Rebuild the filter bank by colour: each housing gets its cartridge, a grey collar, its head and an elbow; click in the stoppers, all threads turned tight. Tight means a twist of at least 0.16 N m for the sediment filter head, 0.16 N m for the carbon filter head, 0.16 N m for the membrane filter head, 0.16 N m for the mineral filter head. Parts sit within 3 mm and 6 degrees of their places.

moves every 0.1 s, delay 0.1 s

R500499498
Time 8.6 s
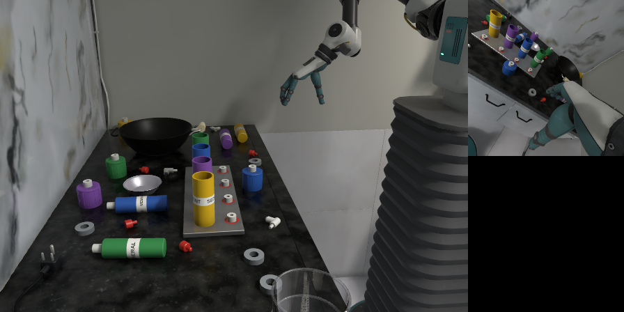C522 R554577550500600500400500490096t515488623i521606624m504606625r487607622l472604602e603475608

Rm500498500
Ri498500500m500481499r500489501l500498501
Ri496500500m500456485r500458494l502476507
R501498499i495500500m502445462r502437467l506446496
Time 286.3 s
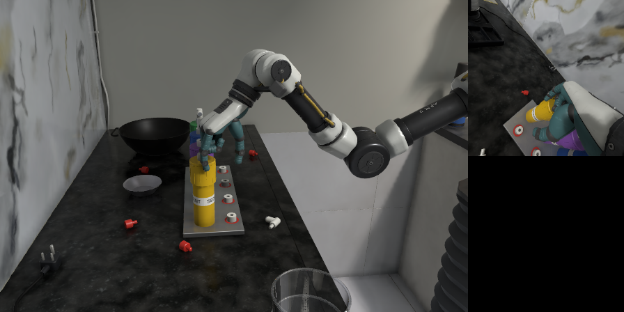C522 R493586446500600500411500454043t515506624i518585626m507543574r490540566l479539559e577586463

R482499525i497503499
R495498531i497500500
R507498532i497496500
R520498526i498494500
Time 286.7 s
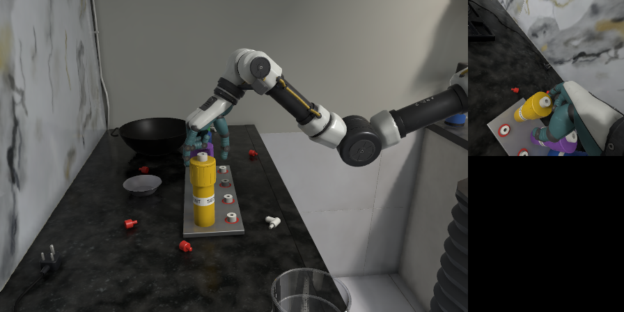C522 R486586456500600500411500454048t515506624i514595625m507543574r490540566l479539559e574580466

R528498516i500491501
R533498502i502491501
R532498489i503491501
R526499476i504492501
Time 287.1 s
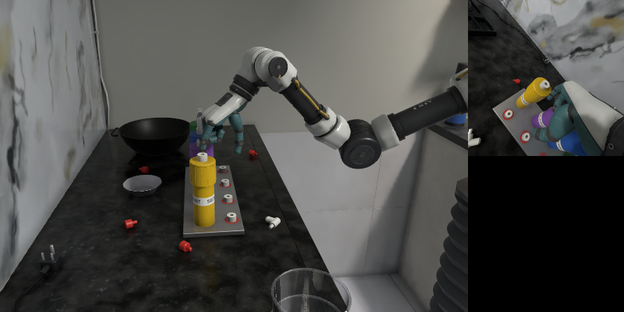C522 R496586462499600500411499455045t515506624i512588625m507543574r490540566l479539559e578585476

R516500469500497499500
R501500469500491499500i502501501
R488499474500484499500i501504500
R474498483500480500500i500505500
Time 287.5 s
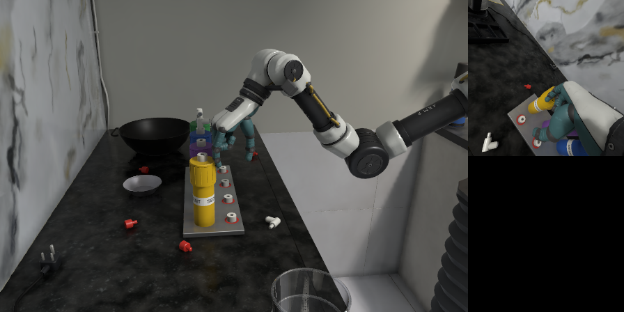C522 R500586451500600500414500448042t515506624i516582626m507543574r490540566l479539559e580590471

R467498491500479500500
R468498500500479501500i499503500
R474498507500480501500t500505500
R485497508500487501500
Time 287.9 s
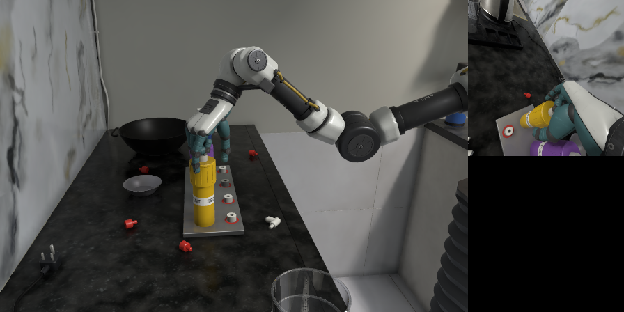C522 R487587448501600500433500426044t515506624i516587626m507543574r490540566l479539559e572577465

Rt500505500i500501500
Rt500504500
R503499499t500504500i500501500
R502499499500500500500i500501500
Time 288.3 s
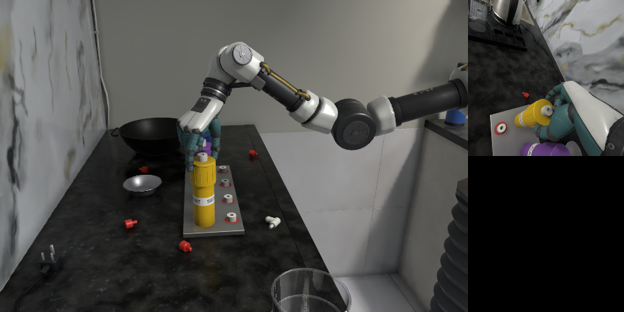C522 R484586450500600500439500421038t515512624i515588626m507543574r490540566l479539559e569569466

Rt500499500i500501500
Rt500502500i500497500
Rt500508500i500491500m500500497r500500498l500500498
Rt501514499i501486500r500500497
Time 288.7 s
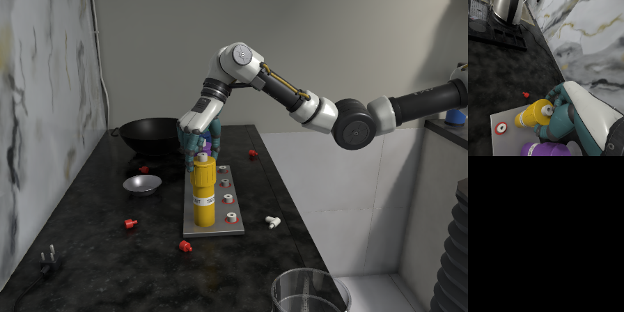C522 R484586450500600500439500421037t515513624i515587626m507543574r490540566l479539559e569569466

Rm500500497r500500497l501500497
Rt501516498i501487499m500500497r500500497
R502498498500504500500t500516498m500500497r500500497l501501498
R502498498500511500500m500500497r500500497l500500498
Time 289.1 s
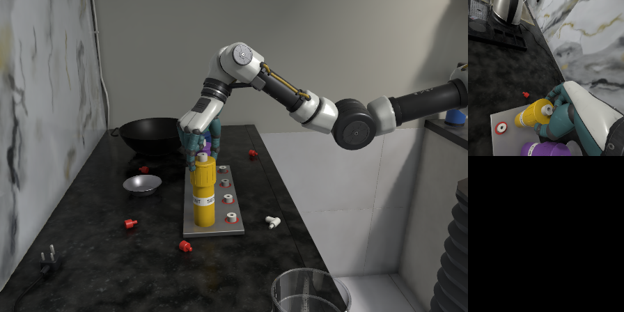C522 R484586450500600500439500421033t516515625i516582626m507543570r490540562l479539556e569569466

R501498499500520500500m500500497r500500497l500500498
R501499499500526500500t503516498m500500497l500500498
R501498499500530501500t506516498m500500497r500501497l500501498
R501498499500531501500
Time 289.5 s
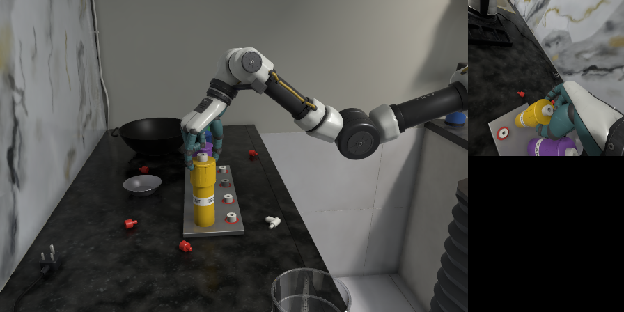C522 R485586450500600500420500441032t511515624i517582626m507543566r490540559l479540553e572575464

R501498500500527500500t508516498m500501498l500501498
R501498500500521500500
R502498499500500500500t510515498i499488499r500501499l500501499
hold
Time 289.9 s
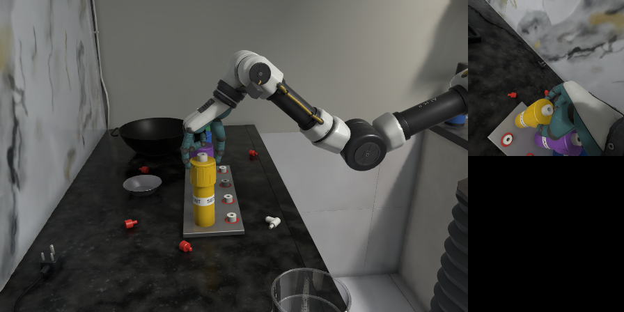C522 R485586450500600499405500468032t510516624i517582626m507544563r490541557l478541551e574580460

Rt511515498i498488498m500501499r500502499
hold
hold
Rt508514498i499488499
R501497499t504507500i500494500
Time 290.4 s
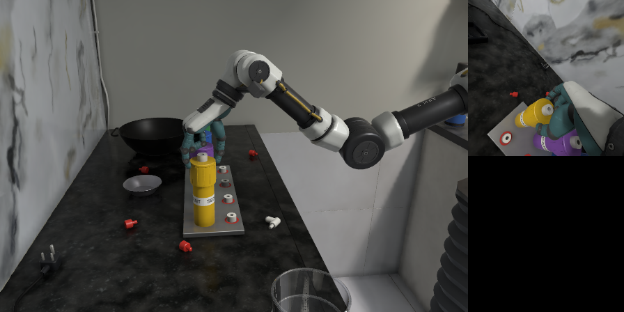C522 R485586450500600499408500460033t513516624i515582625m507545563r490543556l478542551e574579461

R501496499t500499500i501500500
Rt500498500i500502500
R501495499t500496500i500504500
R502489500t501490500i499508500m500499503r500498502l500499502
R503481501500502500500t502490500i500505500m500499506r500499504l500499503
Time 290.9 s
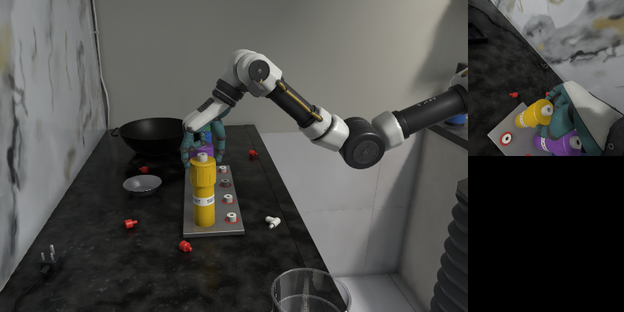C522 R485586449500600499408500461037t512513624i516585626m507545563r490543556l478542551e574579461

R506473505498507501500t502494500i500501500r500497505l501498506
R512469509495515501500m500500506r500499506l500499504
R519480515492523502500t501501500m500500505l500500503
R526495518490529503500t501505500i500496500m500499505r500500504l500499503
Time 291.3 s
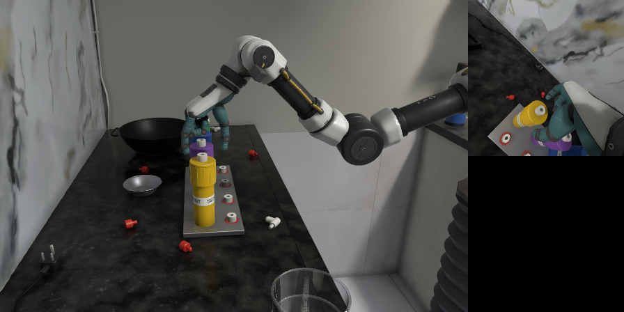C522 R486577451499600496405498470048t515504625i515589626m507544569r491540562l478540556e573577462

R532510521488532504500t500509500l501499503
R538518520486532506500t500504500i500496500
R544528518483529507500t500503500i500496500
R548534514482526508500t500503500i500496500
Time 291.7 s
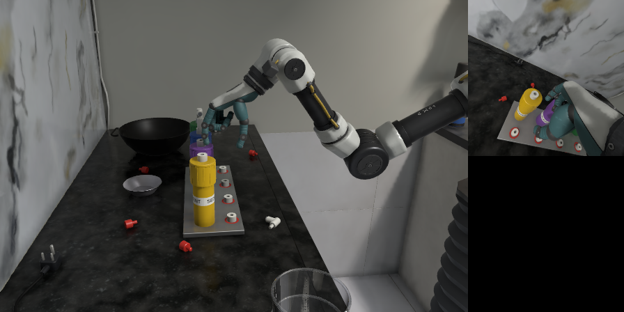C522 R497579459489598482401491512038t515511625i515585626m507543574r491540566l479539559e582592471

R548537509481521508500t500500499i500499500
R547540504481516507500t500505500i500494500m500500499r500501499l500500499
R545543499481511505500t500501500i500497500m499500500r499500500l500501500
R544547496480508503500t500507500i500492499m500500499r499500499l500500499
